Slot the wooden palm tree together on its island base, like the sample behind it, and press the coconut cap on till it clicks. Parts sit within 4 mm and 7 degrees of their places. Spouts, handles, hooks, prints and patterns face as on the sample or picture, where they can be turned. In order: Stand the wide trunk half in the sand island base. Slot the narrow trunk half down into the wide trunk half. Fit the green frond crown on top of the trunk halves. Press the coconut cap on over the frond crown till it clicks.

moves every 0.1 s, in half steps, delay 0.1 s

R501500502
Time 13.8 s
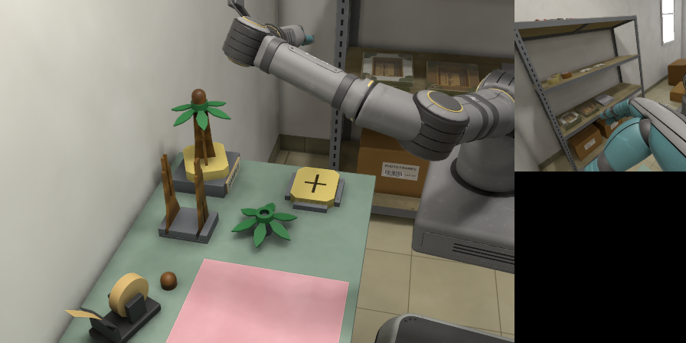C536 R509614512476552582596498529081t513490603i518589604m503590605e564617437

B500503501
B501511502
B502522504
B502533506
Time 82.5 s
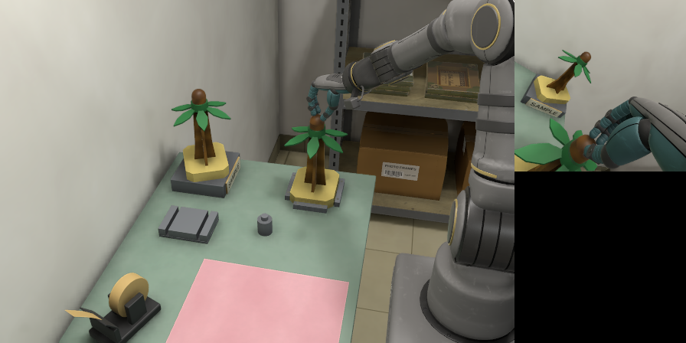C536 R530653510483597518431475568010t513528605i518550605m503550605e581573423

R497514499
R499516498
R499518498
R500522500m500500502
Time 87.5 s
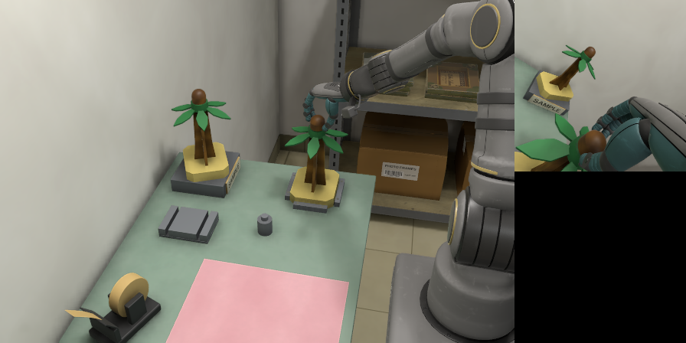C536 R529658510483597517431476568027t513519604i518558605m503558605e582575427

Rt501506499i500496499
Rm500498499
Ri499495499
hold
hold
R498496501m500499500
R498494501t500506499
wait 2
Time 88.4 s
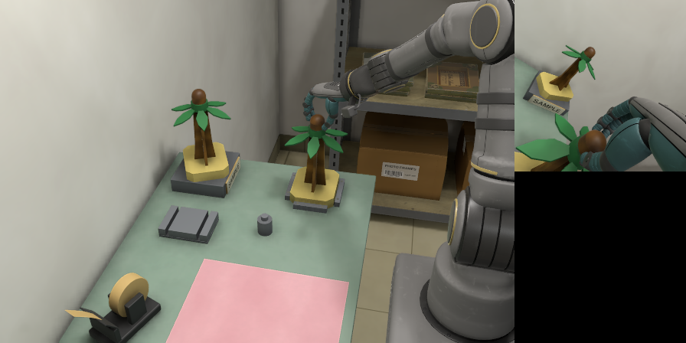C536 R529658510483597517431476568027t512519604i517558605m503558605e581575427

Rt501507499i500495499
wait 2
R500504500m500498499e510504503
R500508500
hold
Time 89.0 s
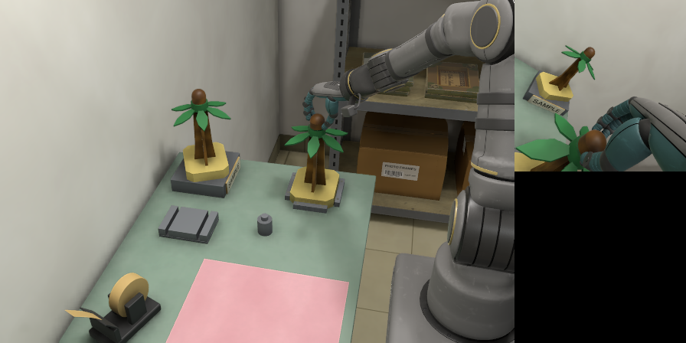C536 R529658510483597517431476568027t512519604i518558605m503558605e582575427

R498504501
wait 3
Rt500504500i500497500m500499500
Rt501500500i500499500m500499500
Rt500499500i500501500m500501500
Rt500498500i500502500m500502500
Rt500498500i500502500m500503500
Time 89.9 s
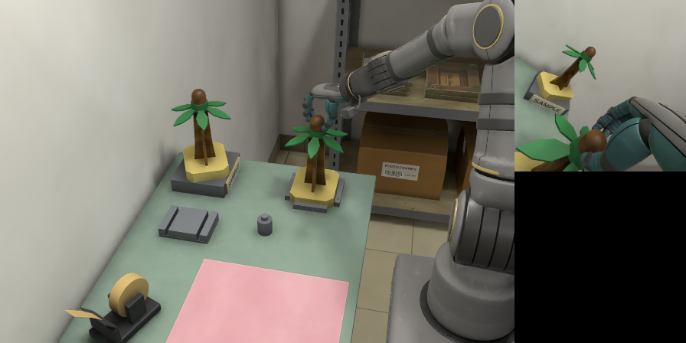C536 R529659510483597517431476568029t512518605i518560606m503559605e583575427

Rt500497500i500503500m500503500
Rt500492500i500508500m500508500
Rt500491500i500509500m500509500
hold
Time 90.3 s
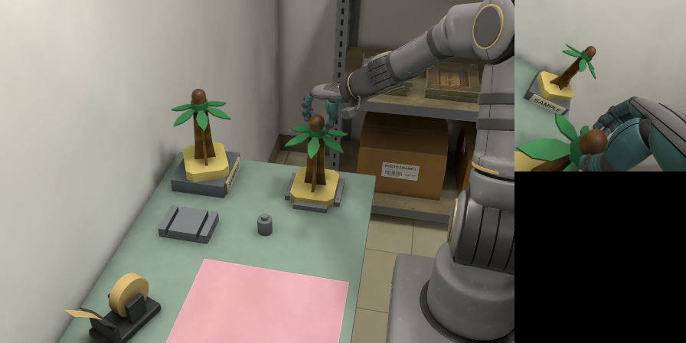C536 R529659510483597517431476568041t512513605i518566606m503565605e583575428

hold
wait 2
R497498499
hold
R497488499
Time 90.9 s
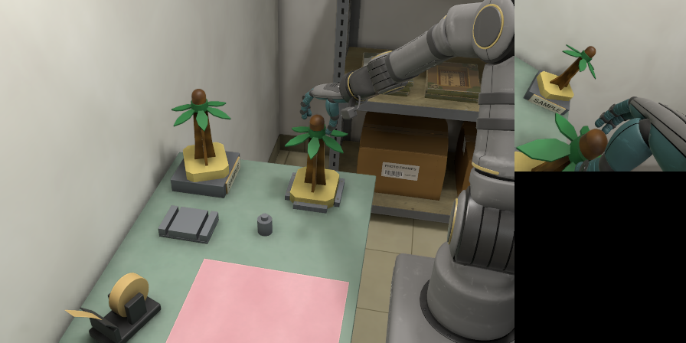C536 R529659510483597517431476568050t512508605i518570606m503570605e583575427

R500472500
R501444497
R501414491
R509398476
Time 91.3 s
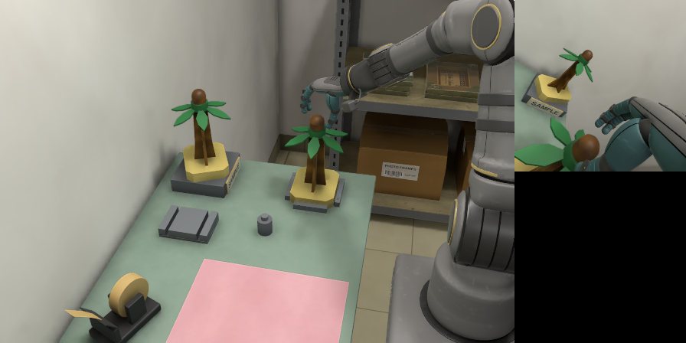C536 R529649510483597517431476568050t512508605i518570606m503570605e580573423

R518396454
R524412441
R524434441
R518458455
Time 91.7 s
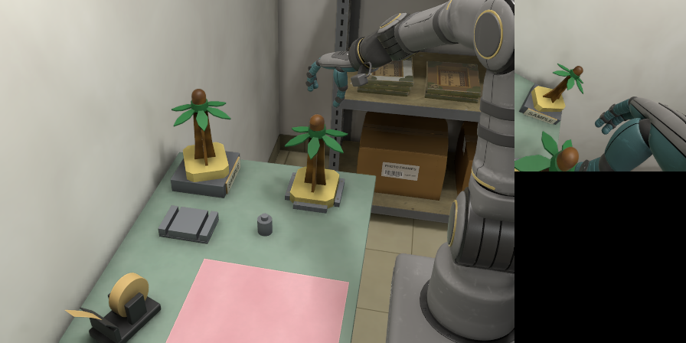C536 R532636502483597518431475568050t512508605i518570606m503570605e576568407

R510478475
hold
hold
hold
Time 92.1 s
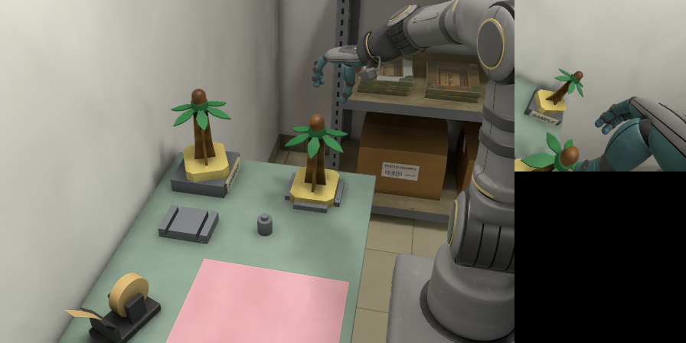C536 R534634499483597517431476568050t512508605i518570606m503570605e575568403

hold
hold
hold
hold
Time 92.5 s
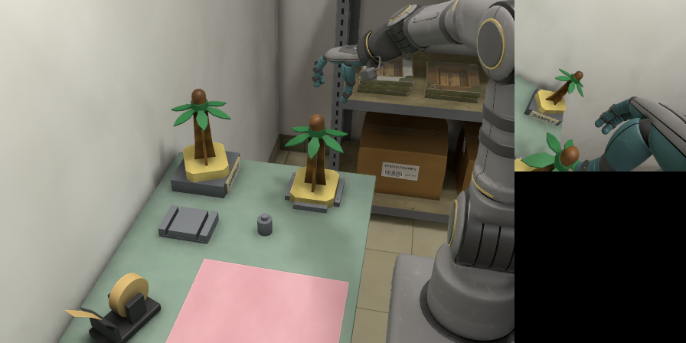C536 R534634499483597517431476568050t512508605i518570606m503570605e575568403

hold
hold
hold
hold
